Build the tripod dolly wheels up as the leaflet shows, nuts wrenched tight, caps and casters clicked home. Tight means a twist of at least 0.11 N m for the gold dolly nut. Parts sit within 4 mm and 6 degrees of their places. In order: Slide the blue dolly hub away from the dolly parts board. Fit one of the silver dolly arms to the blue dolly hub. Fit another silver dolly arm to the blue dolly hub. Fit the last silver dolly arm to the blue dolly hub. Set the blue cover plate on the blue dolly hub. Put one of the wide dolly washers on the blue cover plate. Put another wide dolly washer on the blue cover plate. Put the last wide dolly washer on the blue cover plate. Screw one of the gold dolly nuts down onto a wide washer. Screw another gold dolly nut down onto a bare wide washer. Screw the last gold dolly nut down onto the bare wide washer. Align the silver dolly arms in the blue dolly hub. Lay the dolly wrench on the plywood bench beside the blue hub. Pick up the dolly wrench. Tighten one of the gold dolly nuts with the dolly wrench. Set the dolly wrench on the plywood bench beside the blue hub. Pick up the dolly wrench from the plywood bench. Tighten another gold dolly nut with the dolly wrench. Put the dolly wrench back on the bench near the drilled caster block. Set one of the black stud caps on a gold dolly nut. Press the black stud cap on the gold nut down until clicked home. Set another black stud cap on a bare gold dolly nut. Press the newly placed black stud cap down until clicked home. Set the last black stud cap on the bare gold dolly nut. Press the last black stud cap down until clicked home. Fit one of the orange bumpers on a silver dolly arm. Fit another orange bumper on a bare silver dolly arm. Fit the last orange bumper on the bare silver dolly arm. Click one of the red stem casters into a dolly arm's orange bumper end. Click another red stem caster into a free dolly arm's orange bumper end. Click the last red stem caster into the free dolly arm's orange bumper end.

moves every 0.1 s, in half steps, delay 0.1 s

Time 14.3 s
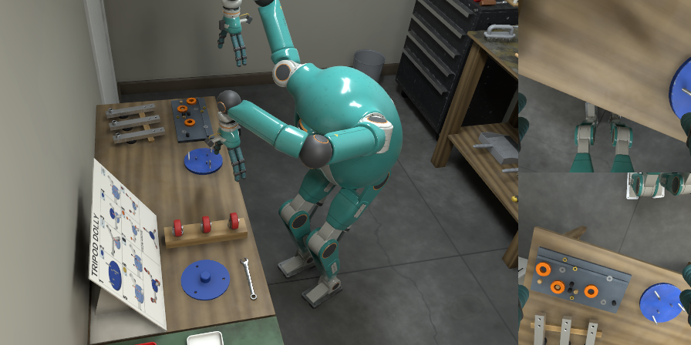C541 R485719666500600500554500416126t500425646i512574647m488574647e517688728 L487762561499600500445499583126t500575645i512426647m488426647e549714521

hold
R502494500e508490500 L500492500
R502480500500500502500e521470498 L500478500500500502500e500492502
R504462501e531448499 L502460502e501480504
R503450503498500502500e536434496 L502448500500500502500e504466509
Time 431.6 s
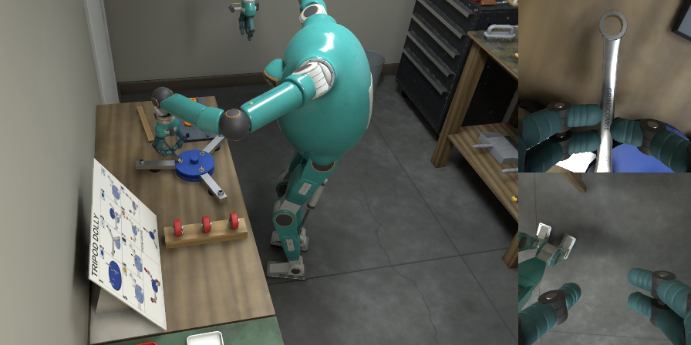C541 R500743756500600500466500594039t500471645i512528646m488528646e555694806 L435785602504600504586495551006t500513630i512490631m488490631e492719556

L515500507500530500500
L513500505500528500500
L510500503500516500500
hold
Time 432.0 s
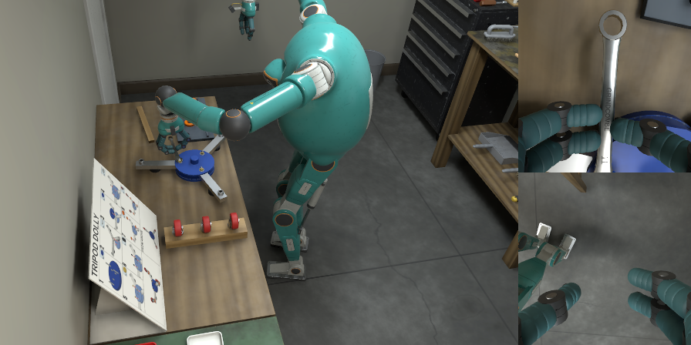C541 R501743756500600500466500594039t500471645i512528646m488528646e555694806 L438785603505600503594495533006t500513630i512490631m488490631e493719555

hold
hold
L506500499500510500500
L512500501500520500500
L513500503500524500500
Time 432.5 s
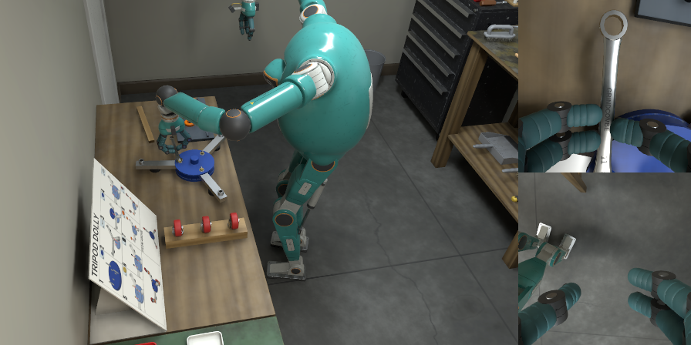C541 R500743756500600500466500594039t500471645i512528646m488528646e555694806 L439785603505600503596495529006t500513630i512490631m488490631e493719555

L514500501500524500500
L514500501501524498500
L513500500501522498500
L510500500500514500500
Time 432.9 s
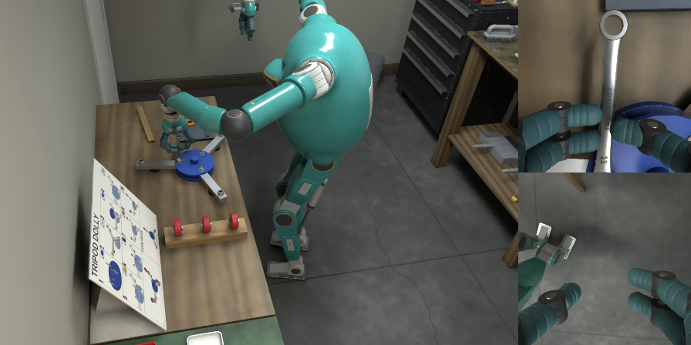C541 R500743756500600500466500594039t500471645i512528646m488528646e555694806 L441785604505600502599495511006t500513630i512490631m488490631e493719554

hold
hold
L501500498
L501500498500500500500
L507500498500510500500
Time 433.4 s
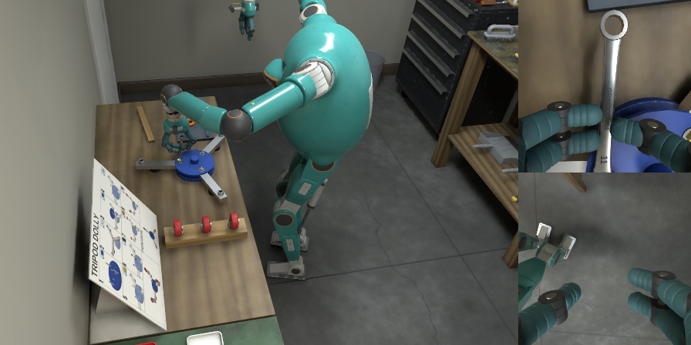C541 R500743756500600500466500594039t500471645i512528646m488528646e555694806 L443785604505600501600495504006t500513630i512490631m488490631e494718554

L513500500500520500500
L516500500500524500500
L515500497501526498500
L515500497501526498500
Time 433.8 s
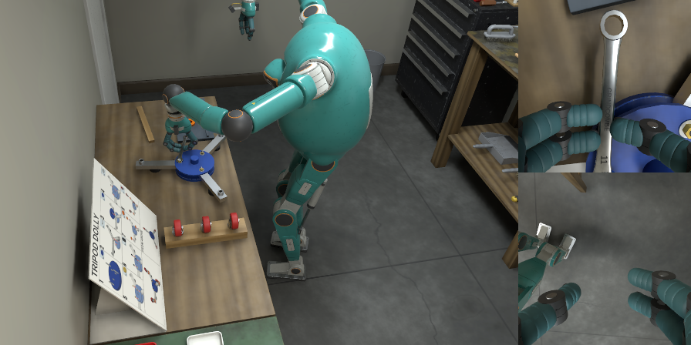C541 R500743756500600500466500594039t500471645i512528646m488528646e555694806 L444785604505600500600495492006t500513630i512490631m488490631e494718553

L515500497500524500500
L510500497500514500500
hold
hold
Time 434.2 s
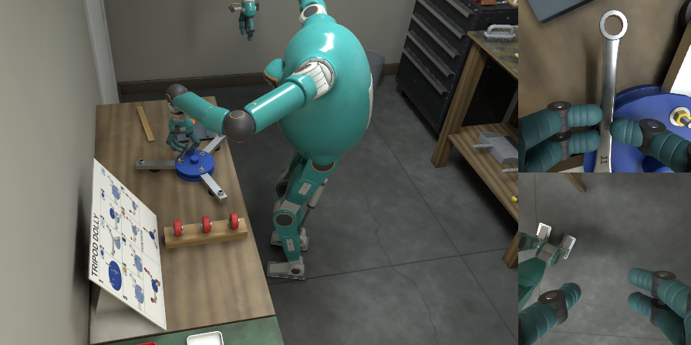C541 R500743756500600500466500594039t500471645i512528646m488528646e555694806 L447785604505600500597495476006t500513630i512490631m488490631e496718552

L498500499500494500500
L497500500500488500500
L496500505
L499500512
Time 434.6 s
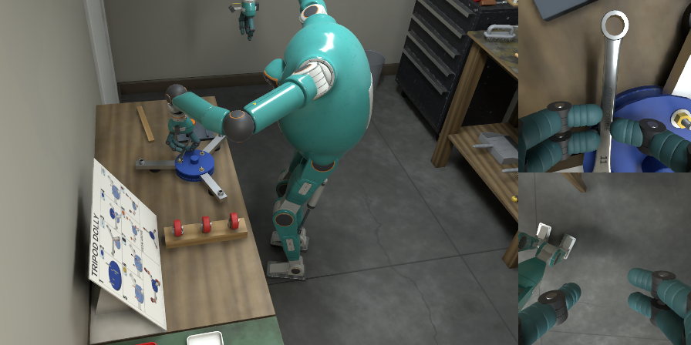C541 R501743756500600500466500594039t500471645i512528646m488528646e555694806 L446785604505600500598495480006t500513630i512490631m488490631e495718552

L499498517
L501498518500498500500
L500498513
L501500506
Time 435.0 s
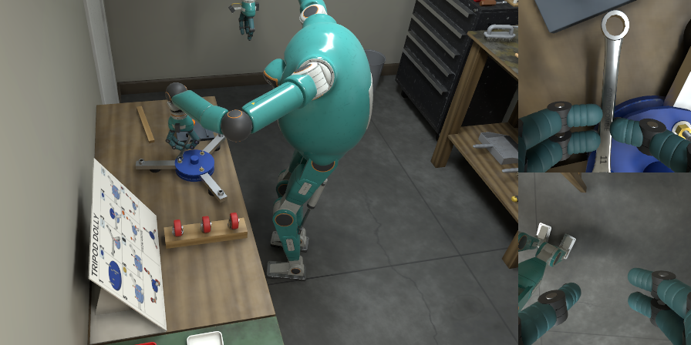C541 R500743756500600500466500594039t500471645i512528646m488528646e555694806 L446785607506600500598495481006t500513630i512490631m488490631e494719554

hold
hold
L500482500
L500462497t500492495i500505498m500507496
L497444485500492500500
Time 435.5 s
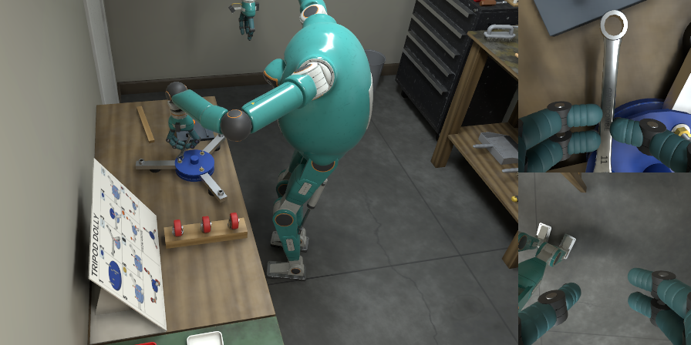C541 R500743756500600500466500594039t500471645i512528646m488528646e555694806 L446784608506600500598494481006t500513630i512490631m488490631e494718554

L493442467500484500500
L487458442500474500500
L485482422500466500500
L482498415500464500500
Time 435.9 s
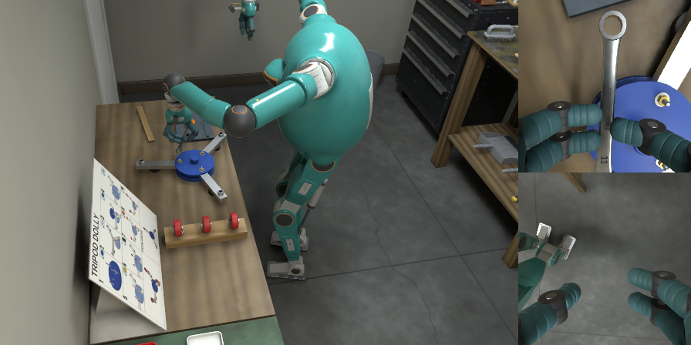C541 R501743756500600500466500594039t500471645i512528646m488528646e555694806 L445773601505600501600495492006t500513630i512490631m488490631e497712551

L481502417500464500500
L481500417500462500500
L482500415500462500500
L482500415500462500500
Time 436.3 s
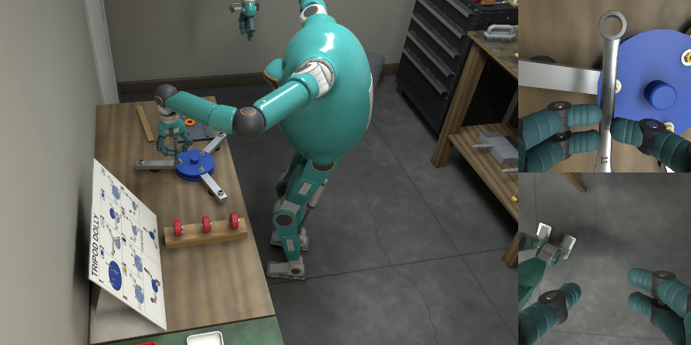C541 R501743756500600500466500594039t500471645i512528646m488528646e555694806 L441773583505600502598495520006t500513630i512490631m488490631e503710545

L483504418500462500500
L482520420500464500500
L484540429498468499500
L490556454498480499500e496516502
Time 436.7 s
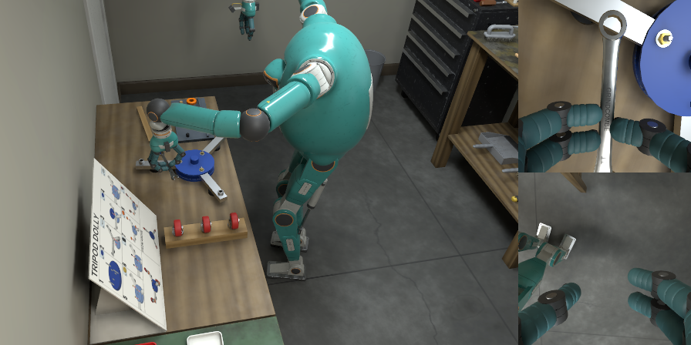C541 R501743756500600500466500594039t500471645i512528646m488528646e555694806 L438773567504600504590494544006t500513630i512490631m488490631e506710543

L496562479500492500500
L499556494
L500542500
L502522501
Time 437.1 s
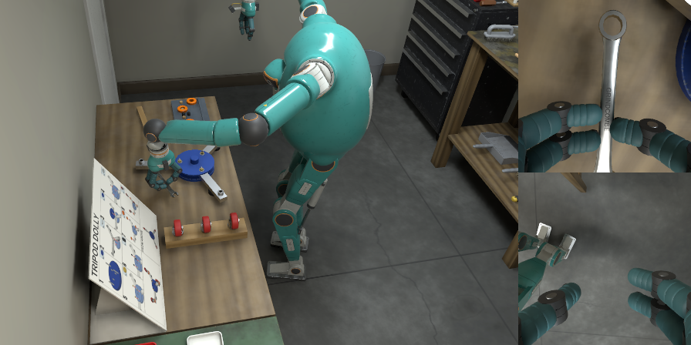C541 R500743756500600500466500594039t500471645i512528646m488528646e555694806 L436786558505600505584494555006t500513630i512490631m488490631e505714544

hold
hold
hold
hold
L498504499
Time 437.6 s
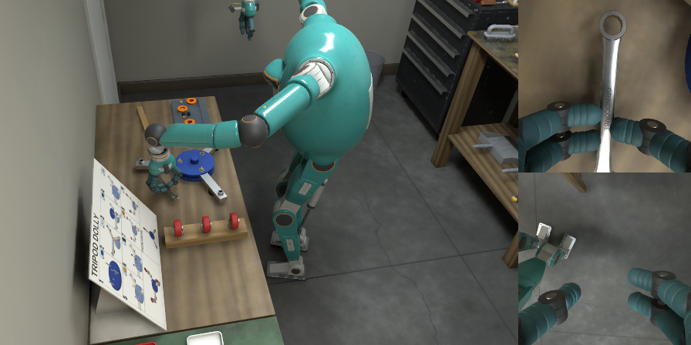C541 R501743756500600500466500594039t500471645i512528646m488528646e555694806 L436789558504600504584494554006t500513630i512490631m488490631e505716544

L497508500
L499512502500498500500
L500512500
L501512498
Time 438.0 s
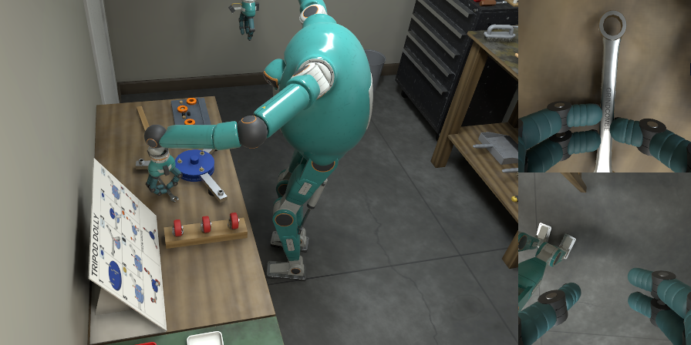C541 R501743756500600500466500594039t500471645i512528646m488528646e555694806 L436791558504600504583494555006t500513630i512490631m488490631e505716544

L500512500
L500512503
L500512503
L500508500
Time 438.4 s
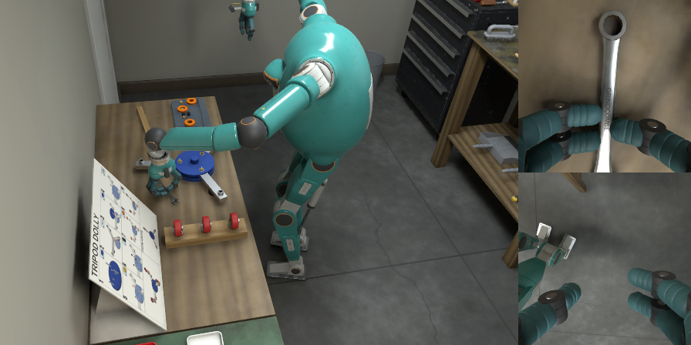C541 R501743756500600500466500594039t500471645i512528646m488528646e555694806 L436794558504600504583494555006t500513630i512490631m488490631e505718544

L500500500
hold
hold
hold
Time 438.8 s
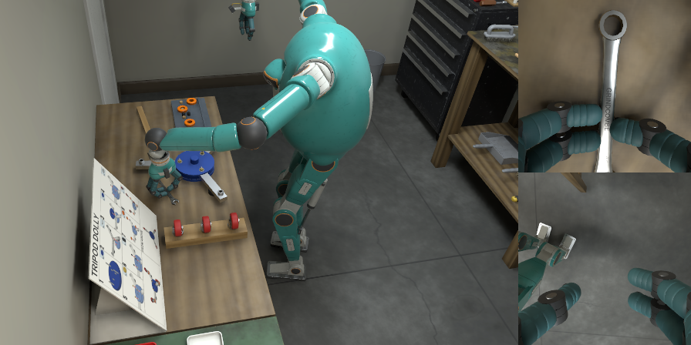C541 R501743756500600500466500594039t500471645i512528646m488528646e555694806 L436794558504600504583494555006t500513630i512490631m488490631e505718544

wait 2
Lt500493496i500504499m500505497
Lt500497498i500502500m500502499
Lt500501500i500499500m500499500
Lt500502500i500498500m500498500
Lt500504500i500496500m500496500
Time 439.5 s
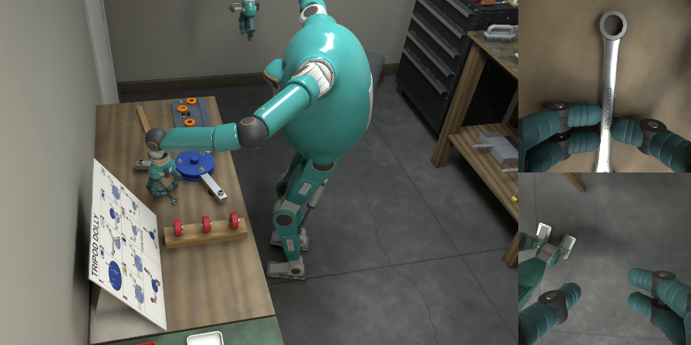C541 R501743756500600500466500594039t500471645i512528646m488528646e555694806 L436794558504600504583494555007t500513630i512490631m488489631e505718544

Lt500505500i500495500m500495500
Lt500507500i500491500m500491500
Li500493500
Lt500503499m500495499
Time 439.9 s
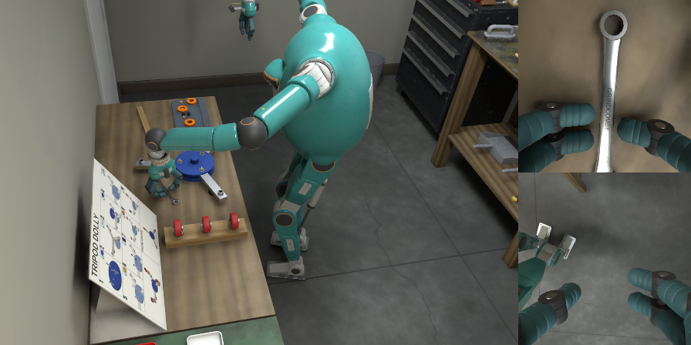C541 R501743756500600500466500594039t500471645i512528646m488528646e555694806 L436794558504600504583494555020t500519630i512483631m488483631e505718544

hold
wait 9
L500498500
L500494500
L500486500499500502500
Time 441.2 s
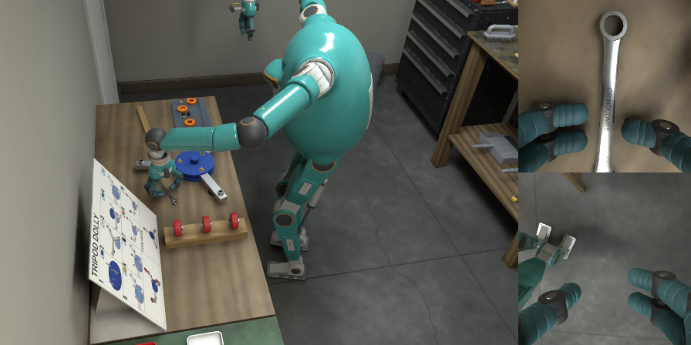C541 R501743756500600500466500594039t500471645i512528646m488528646e555694806 L436794558504600504583494555025t500521629i512480631m488480630e505718544

L500480500498500503500
L500474500498500503500
L501472498495500503500
L500474500495500503500
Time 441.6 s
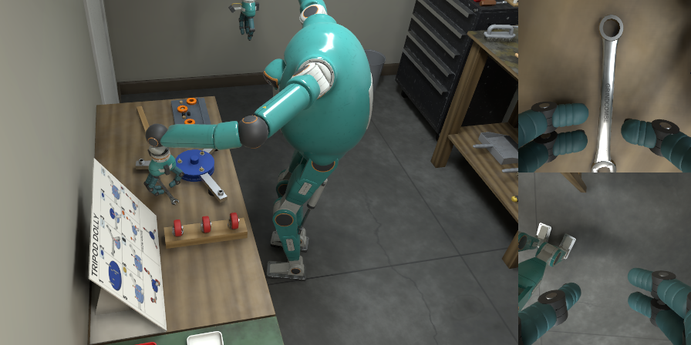C541 R501743756500600500466500594039t500471645i512528646m488528646e555694806 L436790558503600503583496555025t500521629i512480631m488480630e506716543

L500476500496500505500
L500484500
hold
hold
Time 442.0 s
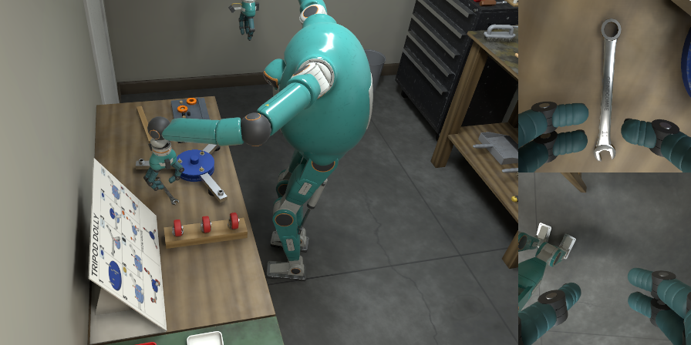C541 R501743756500600500466500594039t500471645i512528646m488528646e555694806 L436785558500600500583500555025t500521629i512480631m488480630e507713542

L499500502498502499500t500497500i500503499m500502500
L498500506498504499500t500498500i500502499m500501500
Lt500496498i500503498m500502499
Lt500500499i500501500m500501500
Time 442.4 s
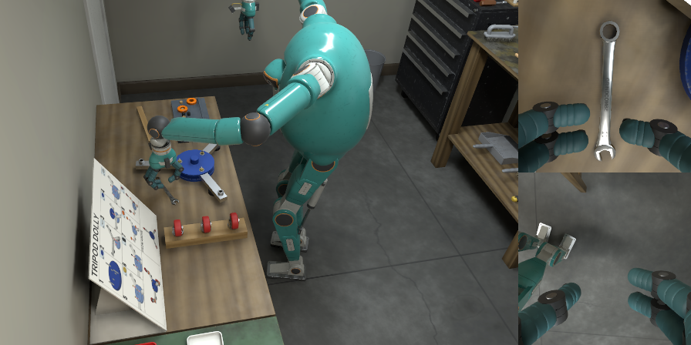C541 R501743756500600500466500594039t500471645i512528646m488528646e555694806 L436785559500600500584500554022t500519629i512481630m488481630e507713543

Lt500498499i500502499m500502499
Lt500496499i500503499m500504499
Lt500495498i500504498
L500506500t500501501i500500501m500500501
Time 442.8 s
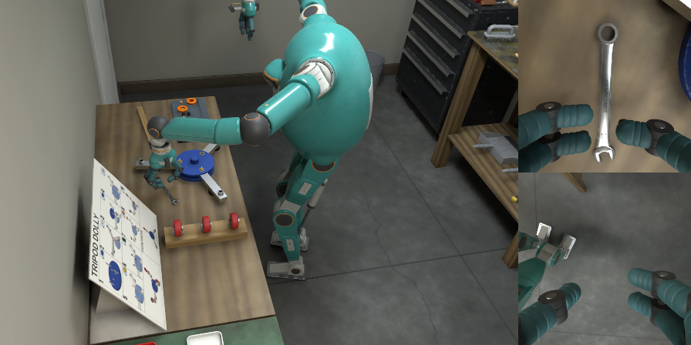C541 R501743756500600500466500594039t500471645i512528646m488528646e555694806 L436785559500600500584500554016t500516628i512484629m488483629e507713543

L500510500t500503502i500498502
L500512500500498500500m500499501
L498512499
L498512499
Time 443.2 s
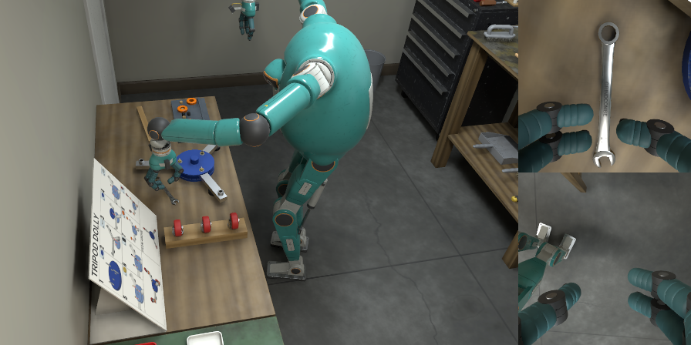C541 R501743756500600500466500594039t500471645i512528646m488528646e555694806 L436787559500600500584500554018t500518629i512483631m488483630e506714543

L500510500
L500510500500498500500
L500512500
L500512500
